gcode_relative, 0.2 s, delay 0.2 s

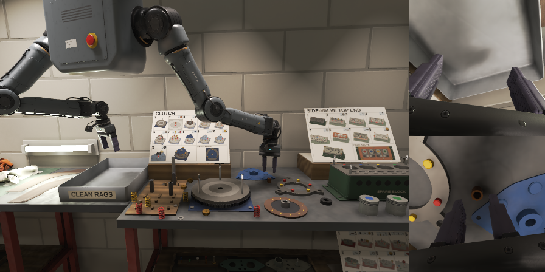R 416 -580 58, 0 -1 -100, 4 100 -1, 35. L 203 199 167, 19 -6 -98, 28 96 0, 94. Base. Camera -674 -664 419, 92 36 -18, 36 -93 -2

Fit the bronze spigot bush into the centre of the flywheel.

T1 G91 G1 X0.2 Y0.1 Z-11.7
